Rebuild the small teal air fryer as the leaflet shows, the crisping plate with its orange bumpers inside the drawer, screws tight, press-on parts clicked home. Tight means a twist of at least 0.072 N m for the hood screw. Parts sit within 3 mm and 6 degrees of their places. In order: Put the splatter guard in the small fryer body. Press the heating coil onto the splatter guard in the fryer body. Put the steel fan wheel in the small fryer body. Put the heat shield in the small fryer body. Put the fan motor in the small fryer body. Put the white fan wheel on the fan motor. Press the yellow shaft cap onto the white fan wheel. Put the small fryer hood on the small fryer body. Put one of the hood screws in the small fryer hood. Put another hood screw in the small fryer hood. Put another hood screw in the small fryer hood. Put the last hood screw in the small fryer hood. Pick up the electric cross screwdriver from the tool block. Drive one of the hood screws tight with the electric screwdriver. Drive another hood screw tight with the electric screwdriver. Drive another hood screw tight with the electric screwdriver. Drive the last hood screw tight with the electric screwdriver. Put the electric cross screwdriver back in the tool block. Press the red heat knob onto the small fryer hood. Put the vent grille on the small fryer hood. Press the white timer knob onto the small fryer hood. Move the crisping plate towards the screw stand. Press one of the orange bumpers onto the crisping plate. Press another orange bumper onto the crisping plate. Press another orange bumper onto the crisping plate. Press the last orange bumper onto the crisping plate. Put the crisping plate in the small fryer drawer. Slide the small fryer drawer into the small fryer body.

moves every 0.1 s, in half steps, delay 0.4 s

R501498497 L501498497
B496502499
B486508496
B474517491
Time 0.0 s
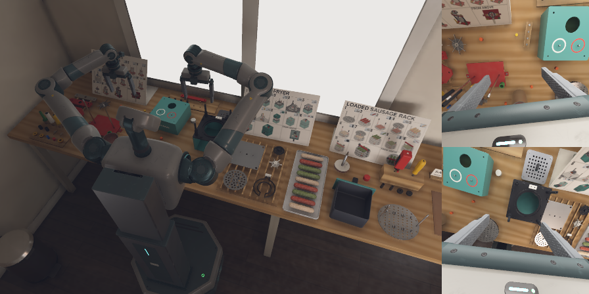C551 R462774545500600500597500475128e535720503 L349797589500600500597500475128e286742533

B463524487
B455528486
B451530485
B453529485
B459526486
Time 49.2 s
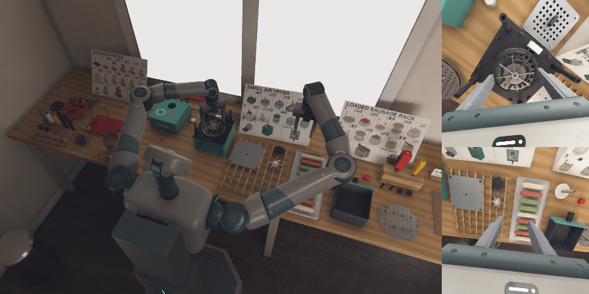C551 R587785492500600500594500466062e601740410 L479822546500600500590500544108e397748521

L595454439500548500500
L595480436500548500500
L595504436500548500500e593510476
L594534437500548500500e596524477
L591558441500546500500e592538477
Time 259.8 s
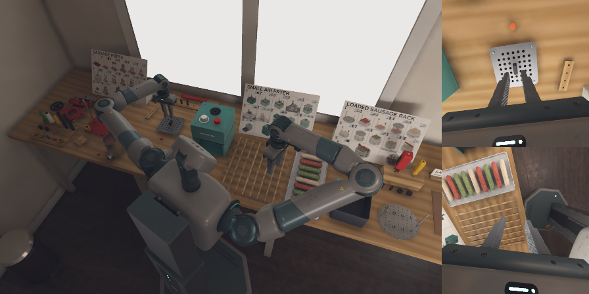C551 R548785443500600500434500425048e609717383 L409839582500600501405500532028e350765519

hold
B499503500
B497510501
B495517503
B494524504
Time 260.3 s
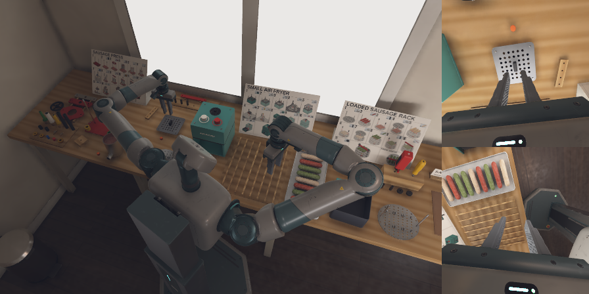C551 R548785443500600500434500425048e609717383 L409834582500600500405500532028e350764519

B492531505
B490538505
B488543506
B486548507
B485553508
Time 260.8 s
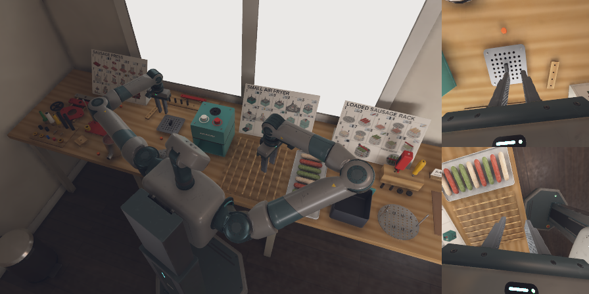C551 R540785447500600500434500425048e603717387 L399833584500600500405500532028e343764521

B484558509
L499498499 B483562509
B482565510
B481567510
B481569510
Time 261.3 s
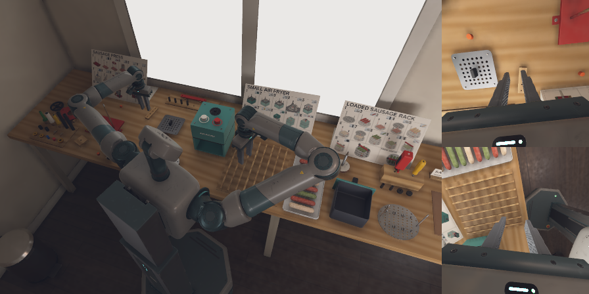C551 R514785459500600500436500423048e579717400 L370833593500600500404500529028e317764528

B481570510
B480570511
B480569511
B481567510
B482566509
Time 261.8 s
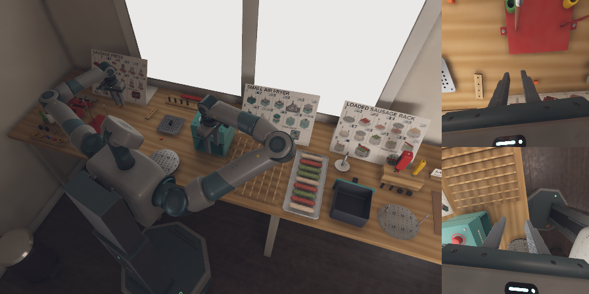C551 R476785475500600500439500421048e545717419 L327834604500600500403500526028e278764536

B482563509
B483560509
B485556509
B486551508
B487545507
